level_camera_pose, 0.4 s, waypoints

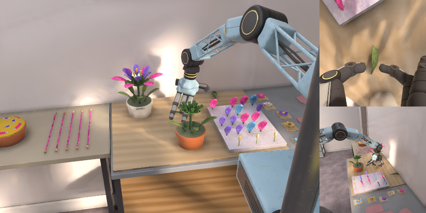R 99 828 1357, -12 99 -2, -36 -6 -93, 32, tips 0 -29 158, 30 125 157, 0 26 160, -30 124 157. Camera 864, -2 51 86, 100 3 0
R525707589488599498464494407032t500500500i500500500m500500500r500500500

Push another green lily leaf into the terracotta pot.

R527700589500600500462500407033i500499501
